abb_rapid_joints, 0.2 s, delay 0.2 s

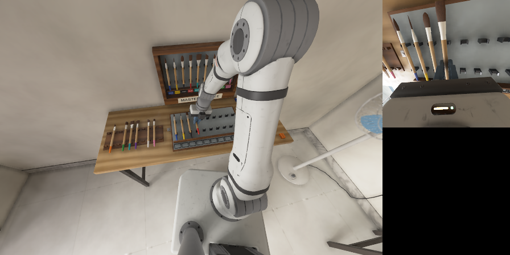R joints -17 22 127 21 33 -15, 442 160 49, -5 19 -98, 23 -95 -19, 9. Torso joints 448. Base. Camera -6 156 655, 55 4 -83, 8 -100 0
MoveAbsJ [-16.7,21.8,126.7,21.0,32.8,-14.9], vmax, fine, tool0;
g_MoveTo 9.4;
Set_torso [448.3];
Set_base [0.0,0.0,0.0];

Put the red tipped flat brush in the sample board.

MoveAbsJ [-16.8,22.9,127.4,21.9,31.0,-15.9], vmax, fine, tool0;
g_MoveTo 0.3;
